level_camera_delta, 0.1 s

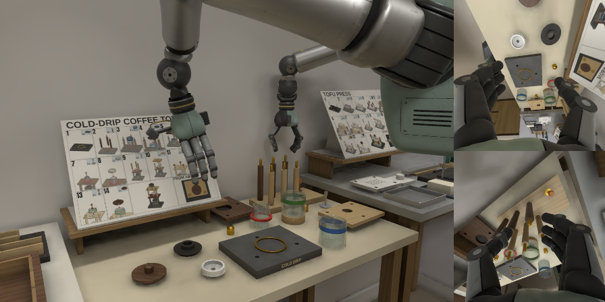R 227 252 1315, 0 100 0, 100 0 3, 50, tips 0 -39 145, 23 29 147, 0 29 147, -23 29 147. L -72 207 814, 20 97 10, -34 -3 94, 87, tips 0 54 145, 23 -51 147, 0 -51 147, -23 -51 147. Base. Camera 466, 0 20 98, 100 1 0

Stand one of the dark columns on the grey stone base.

R499500500500500500486t500512500i500496500m500496500r500496500 L476525464500484497502t500501500i500499500m500499500r500499500 B500500500
